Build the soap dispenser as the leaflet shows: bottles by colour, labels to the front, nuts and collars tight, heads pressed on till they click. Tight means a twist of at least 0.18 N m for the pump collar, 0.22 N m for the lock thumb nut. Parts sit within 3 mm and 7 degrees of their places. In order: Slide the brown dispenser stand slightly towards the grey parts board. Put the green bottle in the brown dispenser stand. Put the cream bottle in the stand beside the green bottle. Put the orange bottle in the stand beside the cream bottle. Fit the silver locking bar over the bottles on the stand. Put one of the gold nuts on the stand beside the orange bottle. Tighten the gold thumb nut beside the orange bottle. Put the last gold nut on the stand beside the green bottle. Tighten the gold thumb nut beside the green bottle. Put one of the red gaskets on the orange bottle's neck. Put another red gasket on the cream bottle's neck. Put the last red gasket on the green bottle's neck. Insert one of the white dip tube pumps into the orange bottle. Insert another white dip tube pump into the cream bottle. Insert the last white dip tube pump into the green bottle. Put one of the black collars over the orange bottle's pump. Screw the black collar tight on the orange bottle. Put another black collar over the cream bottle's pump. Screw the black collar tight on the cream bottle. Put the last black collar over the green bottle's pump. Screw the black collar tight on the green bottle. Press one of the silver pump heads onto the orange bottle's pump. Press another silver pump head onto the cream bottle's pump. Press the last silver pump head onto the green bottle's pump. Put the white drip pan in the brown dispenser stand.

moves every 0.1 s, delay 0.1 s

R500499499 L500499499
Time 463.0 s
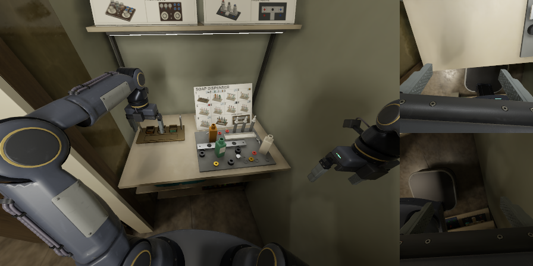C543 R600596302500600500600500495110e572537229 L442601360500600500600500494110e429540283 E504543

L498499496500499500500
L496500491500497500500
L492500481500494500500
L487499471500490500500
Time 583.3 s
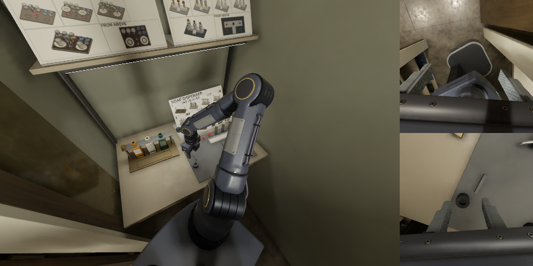C548 R494669359499600500547500588050e542553336 L399600195500600500480500598110e470547164 E455548

R561508504500481500500
R563508506500480500500
R561508506500480499500
R560508507500481499500
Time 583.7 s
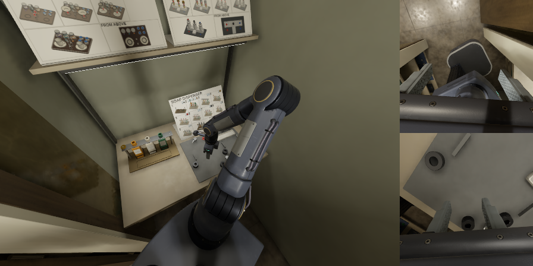C548 R516672362499600500524500597050e550552330 L399600195500600500480500598110e470547164 E455548

R563508507500480500500
R562508507500480500500e527507486
R561508507501480500500e528510487
R557507506501482500500e526511488
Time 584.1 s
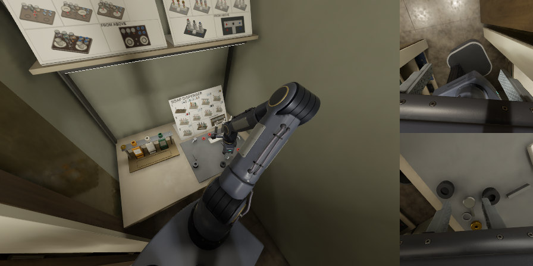C548 R541676365500600499497501600050e560553324 L399600195500600500480500598110e470547164 E455548

R550506506500484500500e523511490
R538505504500488499500e517510493
R524503503500492499500
R513501501501495499500
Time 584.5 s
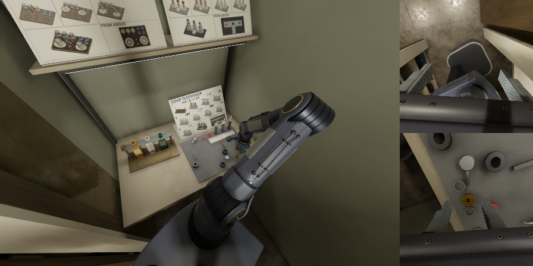C548 R561679368500600499476500597050e571559320 L399600195500600500480500598110e470547164 E455548

hold
hold
R500500500500500500500
hold
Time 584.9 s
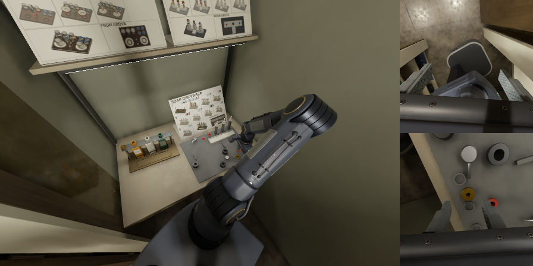C548 R562679368500600500474500596050e571559320 L399600195500600500480500598110e470547164 E455548

hold
R499505501
R498512502
R498521502
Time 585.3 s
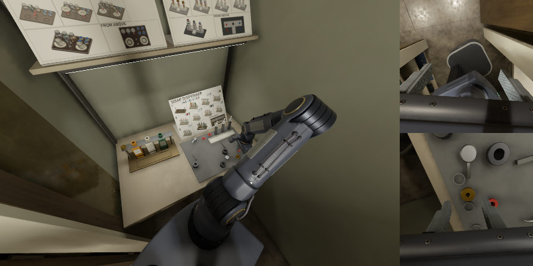C548 R562680368500600500474500596050e572560320 L399600195500600500480500598110e470547164 E455548

R499525501
R499523500
R499515500
R499507500500500500500
